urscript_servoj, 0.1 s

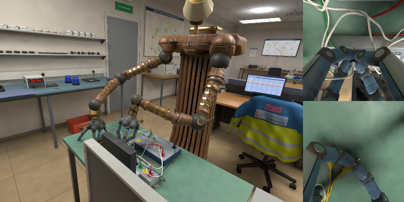R joints 46 64 -99 75 67 -75 169, 738 -307 4, 0 0 -100, -70 -71 0, 4, tips 0 -11 161, 134 0 167, -2 12 161, -132 0 169. L joints 13 31 -62 97 14 -96 6, 674 -69 88, 34 -5 -94, -65 71 -27, 6, tips 0 11 178, 11 2 178, 1 -14 179, -14 0 178. Torso joints 399. Base. Camera 1219 665 661, -70 -65 -30, -69 72 5
servoj([0.7995, 1.1138, -1.7352, 1.3034, 1.1614, -1.3067, 2.9422]) # right
rq_move(250) # right
set_thumb([0.000, -0.011, 0.161]) # right
set_index([0.134, 0.000, 0.167]) # right
set_middle([-0.002, 0.012, 0.161]) # right
set_ring([-0.132, 0.000, 0.169]) # right
servoj([0.2328, 0.5459, -1.0742, 1.6958, 0.2512, -1.6809, 0.1070]) # left
rq_move(248) # left
set_thumb([0.000, 0.011, 0.178]) # left
set_index([0.011, 0.002, 0.178]) # left
set_middle([0.001, -0.014, 0.179]) # left
set_ring([-0.014, 0.000, 0.178]) # left
set_torso([0.399])
set_base([0.000, 0.000, 0.0000])

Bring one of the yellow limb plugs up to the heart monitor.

servoj([0.7990, 1.1129, -1.7377, 1.3033, 1.1561, -1.3041, 2.9455]) # right
rq_move(255) # right
set_thumb([0.000, 0.002, 0.150]) # right
set_index([0.126, 0.000, 0.172]) # right
set_middle([0.001, -0.008, 0.144]) # right
set_ring([-0.129, 0.000, 0.171]) # right
servoj([0.2287, 0.5484, -1.0724, 1.6910, 0.2543, -1.6827, 0.1084]) # left
rq_move(255) # left
set_thumb([0.000, -0.012, 0.162]) # left
set_index([-0.022, 0.000, 0.153]) # left
set_middle([0.000, 0.021, 0.153]) # left
set_ring([0.017, 0.000, 0.154]) # left
set_base([0.000, 0.000, -0.0003])
